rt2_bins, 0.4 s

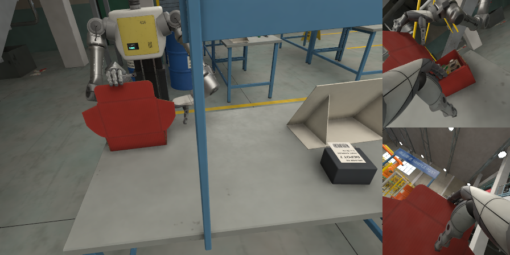R 716 -21 1070, 82 19 -54, 53 12 84, 104, tips 9 -10 133, 25 114 134, 6 112 135, -12 113 132. L 644 172 877, -1 -33 -94, -11 94 -32, 89, tips 10 0 135, 25 -103 135, 6 -107 135, -11 -102 131. Base. Camera 1569 216 1409, -84 3 -54, 8 99 -8

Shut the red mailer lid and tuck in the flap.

0 114 129 108 136 96 128 0 128 128 128 128 127 128 128 128 128 128 128 128 128 128 128 128 128 128 94 129 137 126 128 120 128 128 124 129 128 128 129 128 128 128
